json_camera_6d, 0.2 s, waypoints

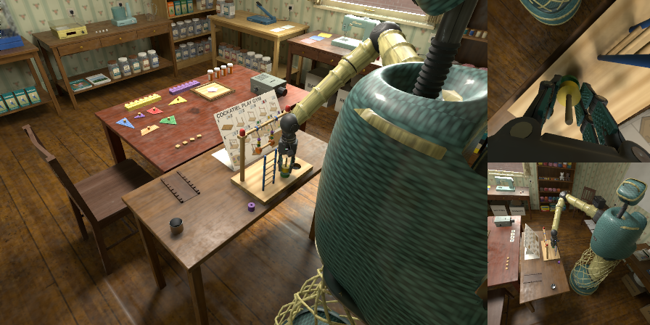R 198 18 1425, 1 79 61, -96 -16 21, 35. Base. Camera 977, 0 -79 -62
{"arm": {"position": [0.198, 0.018, 1.425], "rotation": [-0.264, 0.590, -0.763, -0.964, -0.157, 0.212], "gripper": 0.035}, "base": [0.000, 0.000, 0.000]}

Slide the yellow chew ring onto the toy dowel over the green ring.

{"arm": {"position": [0.198, 0.024, 1.431], "rotation": [-0.264, 0.594, -0.760, -0.965, -0.166, 0.205], "gripper": 0.000}, "base": [0.000, 0.000, 0.000]}
